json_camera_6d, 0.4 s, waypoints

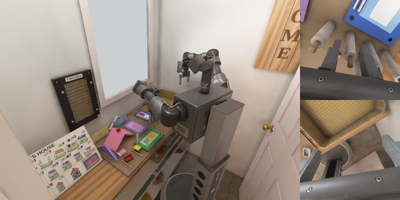R 366 -190 1558, 1 88 48, 82 -28 49, 110. L 26 163 1460, 1 88 47, 36 -45 82, 34. Base. Camera 924, -1 -88 -48
{"right": {"position": [0.366, -0.190, 1.558], "rotation": [-0.567, -0.389, 0.726, 0.824, -0.279, 0.494], "gripper": 0.110}, "left": {"position": [0.026, 0.163, 1.460], "rotation": [-0.934, -0.158, 0.320, 0.357, -0.448, 0.820], "gripper": 0.034}, "base": [0.000, 0.000, 0.000]}

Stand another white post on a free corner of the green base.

{"right": {"position": [0.366, -0.190, 1.558], "rotation": [-0.567, -0.389, 0.726, 0.824, -0.279, 0.494], "gripper": 0.110}, "left": {"position": [0.026, 0.163, 1.461], "rotation": [-0.934, -0.158, 0.320, 0.357, -0.448, 0.820], "gripper": 0.009}, "base": [0.000, 0.000, 0.000]}
